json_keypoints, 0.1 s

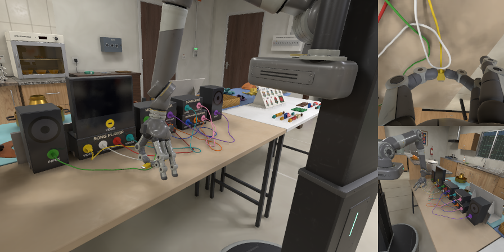R 328 425 44, -12 23 -97, -92 -40 2, 13, tips 0 -19 158, 30 98 175, 0 17 160, -30 101 173. Base. Camera -344 649 437, 82 -47 -32, -49 -87 4
{"arm": {"points": [342.5, 397.7, 160.2, 343.4, 431.5, 43.9, 313.1, 418.2, 44.5], "thumb": [0.0, -18.9, 157.7], "index": [30.3, 98.4, 175.4], "middle": [0.0, 17.4, 160.3], "ring": [-30.3, 101.5, 173.3]}, "base": [0.0, 0.0, 0.000]}

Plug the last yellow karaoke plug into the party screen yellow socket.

{"arm": {"points": [343.4, 397.4, 164.0, 338.3, 428.5, 47.8, 320.0, 420.5, 48.2], "thumb": [0.0, -8.1, 151.9], "index": [30.3, 98.8, 174.2], "middle": [0.0, -1.0, 150.5], "ring": [-30.3, 96.5, 175.3]}}
